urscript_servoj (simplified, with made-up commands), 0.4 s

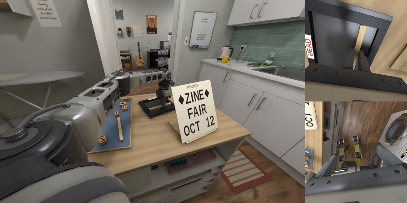R joints 164 32 -117 88 -31 110 -128, 300 -163 430, 0 0 -100, 0 -100 0, 110. L joints 88 45 -94 48 -88 86 -14, 559 424 33, -1 0 -100, -30 -95 0, 13. Torso joints 338. Base. Head 45 32. Camera 104 63 414, 60 60 -52, 71 -71 0
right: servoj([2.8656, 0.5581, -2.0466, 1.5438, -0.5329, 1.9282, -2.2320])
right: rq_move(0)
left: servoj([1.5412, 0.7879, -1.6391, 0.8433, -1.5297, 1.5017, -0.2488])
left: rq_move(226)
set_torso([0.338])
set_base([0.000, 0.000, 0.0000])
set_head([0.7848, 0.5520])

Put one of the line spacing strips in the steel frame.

left: servoj([1.5359, 0.8024, -1.6378, 0.8705, -1.5326, 1.4864, -0.2312])
left: rq_move(236)
